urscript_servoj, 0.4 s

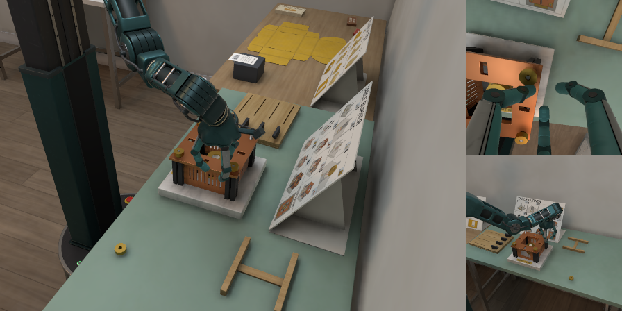R joints 37 40 60 40 -107 83, 513 -240 144, 1 0 -100, -35 -94 0, 39, tips 0 -24 151, 26 15 153, -25 15 152. Torso joints 811. Base. Camera 759 -936 768, -23 75 -62, 94 33 5
servoj([0.6434, 0.6945, 1.0405, 0.7053, -1.8754, 1.4521])
rq_move(187)
set_thumb([0.000, -0.024, 0.151])
set_index([0.026, 0.015, 0.153])
set_middle([-0.025, 0.015, 0.152])
set_torso([0.811])
set_base([0.000, 0.000, 0.0000])

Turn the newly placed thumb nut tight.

servoj([0.6025, 0.7615, 0.9053, 0.6979, -1.8031, 1.4398])
rq_move(181)
set_thumb([0.000, -0.029, 0.153])
set_base([0.000, 0.000, 0.0006])
